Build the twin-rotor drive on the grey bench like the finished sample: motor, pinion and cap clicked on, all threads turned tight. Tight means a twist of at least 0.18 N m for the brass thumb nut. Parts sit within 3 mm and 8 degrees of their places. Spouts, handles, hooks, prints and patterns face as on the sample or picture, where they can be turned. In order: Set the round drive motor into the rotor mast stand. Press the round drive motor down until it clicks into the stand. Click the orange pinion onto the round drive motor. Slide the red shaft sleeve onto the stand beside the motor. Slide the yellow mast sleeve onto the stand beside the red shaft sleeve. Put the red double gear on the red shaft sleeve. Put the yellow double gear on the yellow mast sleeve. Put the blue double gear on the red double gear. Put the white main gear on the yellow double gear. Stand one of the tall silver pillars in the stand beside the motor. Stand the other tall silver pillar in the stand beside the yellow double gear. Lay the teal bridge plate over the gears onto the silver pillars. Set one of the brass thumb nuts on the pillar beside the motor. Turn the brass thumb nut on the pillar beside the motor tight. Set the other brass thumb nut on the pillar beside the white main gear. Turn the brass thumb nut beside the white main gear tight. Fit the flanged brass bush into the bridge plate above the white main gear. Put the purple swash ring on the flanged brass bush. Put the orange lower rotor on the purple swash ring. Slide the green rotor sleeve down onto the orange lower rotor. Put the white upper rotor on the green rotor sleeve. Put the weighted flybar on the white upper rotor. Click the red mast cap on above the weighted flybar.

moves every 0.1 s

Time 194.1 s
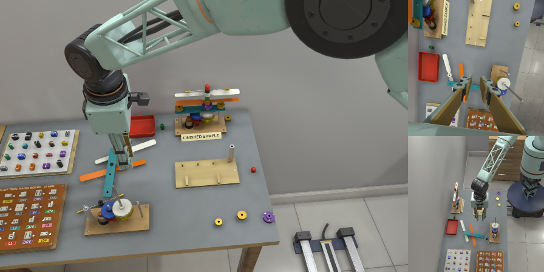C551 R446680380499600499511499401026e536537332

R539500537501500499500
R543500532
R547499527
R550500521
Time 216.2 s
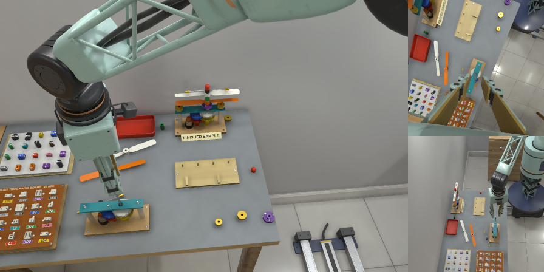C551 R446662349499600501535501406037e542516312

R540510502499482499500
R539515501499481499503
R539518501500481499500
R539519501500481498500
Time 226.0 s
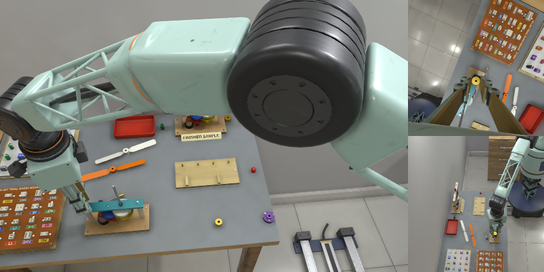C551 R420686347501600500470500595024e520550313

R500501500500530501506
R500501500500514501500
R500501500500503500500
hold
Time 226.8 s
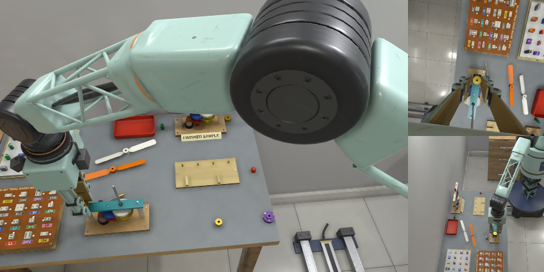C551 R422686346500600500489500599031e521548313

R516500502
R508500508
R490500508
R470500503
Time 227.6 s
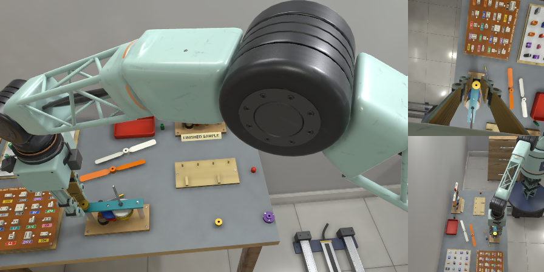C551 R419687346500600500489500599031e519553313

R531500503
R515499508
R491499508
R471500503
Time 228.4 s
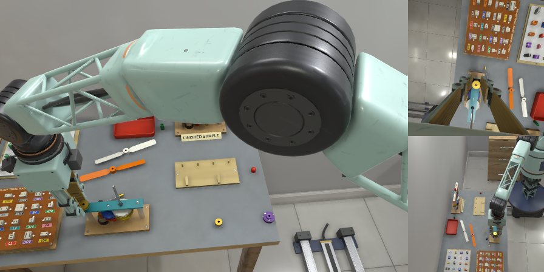C551 R419687346500600500489500599030e519553312

R530500503
R515499509
R492499508
R471500503
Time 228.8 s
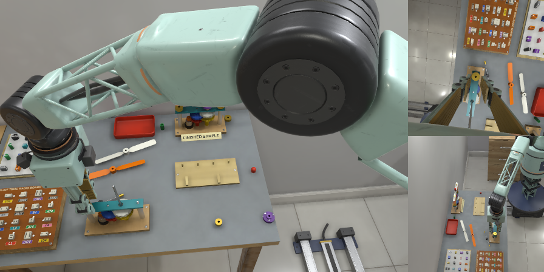C551 R421686348500600499489501599031e522547314

R469501496
R485501491
R509500492
R529500497
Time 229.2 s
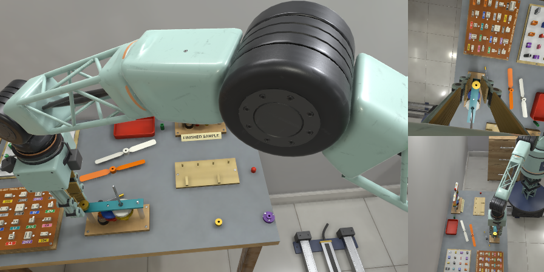C551 R419687346500600500489500599031e519553313

R531500503
R515499509
R491499508
R471500503
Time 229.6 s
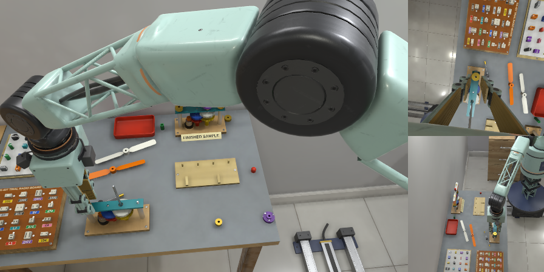C551 R421686348500600499489501599031e522547314

R470501496
R485501491
R509500492
R529500497
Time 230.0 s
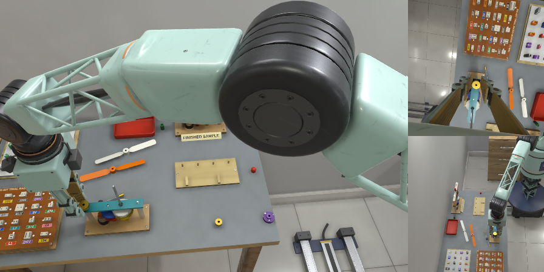C551 R419687346500600500489500599031e519553313

R531500503
R515500508
R491500508
R471500503
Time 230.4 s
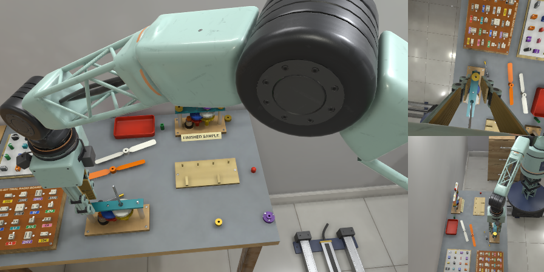C551 R421686348500600499489501599030e522547314

R470501496
R485501491
R508500492
R529500497
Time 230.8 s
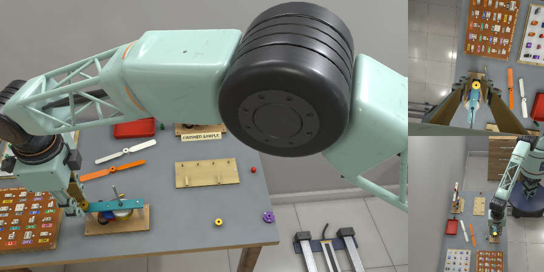C551 R418687346500600500489500599031e519553313

R531500503
R515499508
R492499508
R471500504
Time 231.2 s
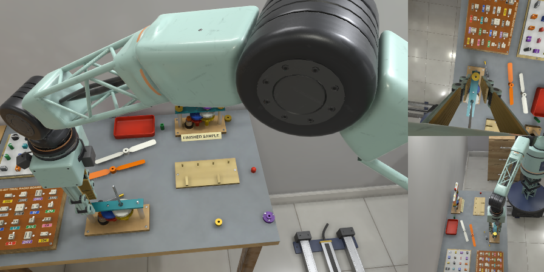C551 R421686348500600499489501599031e522547314

R469501496
R485502491
R509501492
R529500497
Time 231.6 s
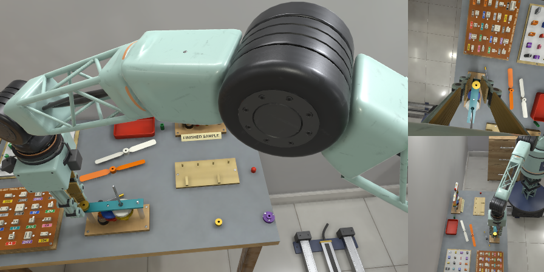C551 R418687346500600500489500599030e519553313

R531499503
R516499508
R492501508
R471500503
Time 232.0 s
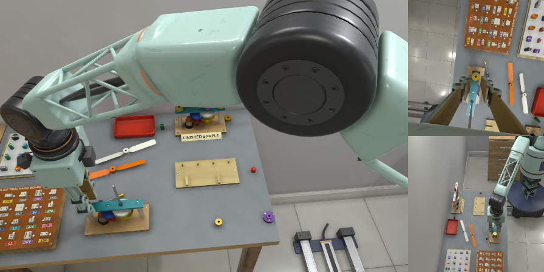C551 R422687348500600499489501599031e522547314

R469501496
R484502491
R508500492
R529499497
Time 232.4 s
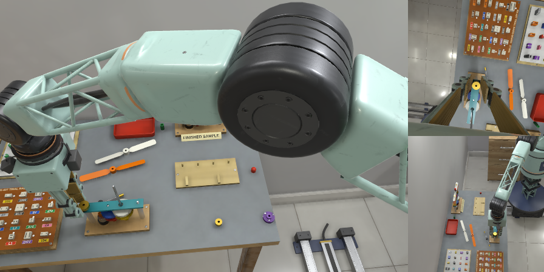C551 R418687346500600500489500599031e519553312

R533499504
R517499509
R493498508
R471500502
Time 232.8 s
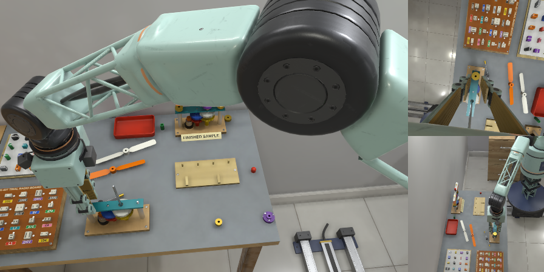C551 R422686348500600499489501599031e522547314

R468501496
R484502491
R509500492
R529499497
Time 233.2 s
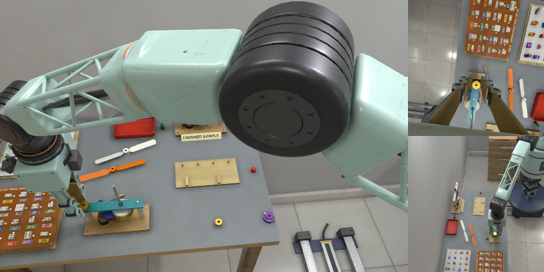C551 R418687346500600500489500599031e519553312

R531500504
R517499509
R492500508
R471500502
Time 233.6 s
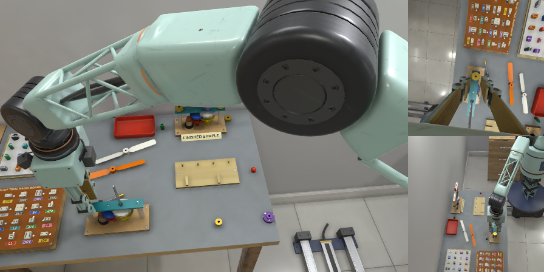C551 R422687348500600499489501599031e522547314

R468501496
R484502491
R497500491
R500499494
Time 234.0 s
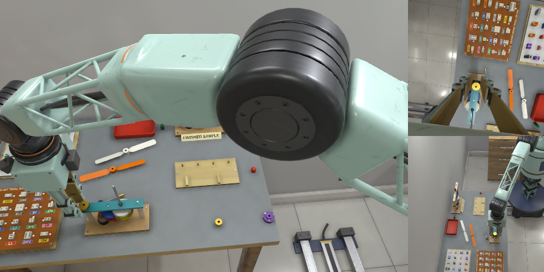C551 R416687346500600500489500599030e518555313

hold
hold
R509500498
R516500499
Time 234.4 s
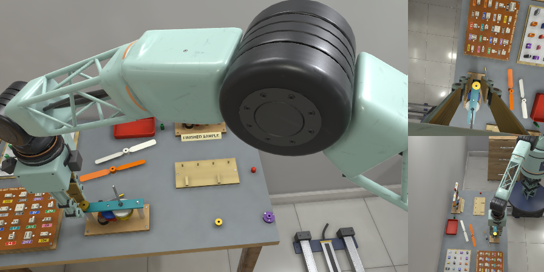C551 R417687346499600501489499599031e519553312

R515499501
R506500503499498499500
R502500503500483498500
R500500502500468499500
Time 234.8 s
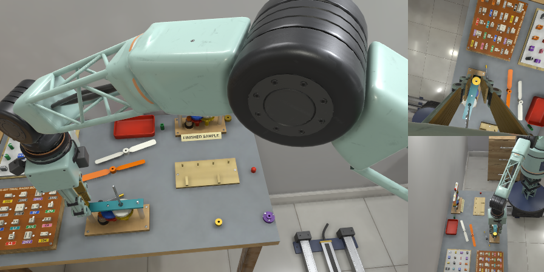C551 R420687346500600500471500596030e521550313

R500500500500461499500
R500501500500460500500
R500501499500461500500
R500499500500474500500
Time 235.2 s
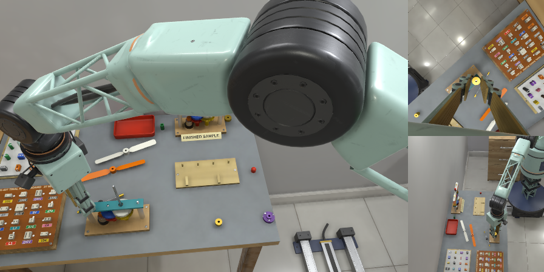C551 R420687347500600500423500564030e521550313

hold
R500500500500499500500
R500501500500500500470
hold
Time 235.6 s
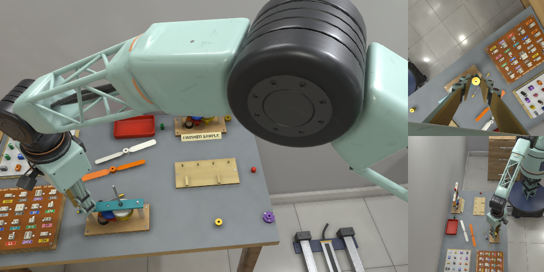C551 R420687347500600500421500561029e520550313

hold
hold
hold
hold
